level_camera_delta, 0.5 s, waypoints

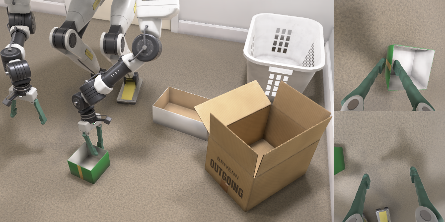R -599 983 1091, -12 99 2, -97 -12 19, 124. L -305 1108 1013, 13 96 -24, -49 -15 -86, 24. Camera 1176, 0 66 76, 100 0 0

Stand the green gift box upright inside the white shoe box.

R500500500500500500500 L500502500500500500476
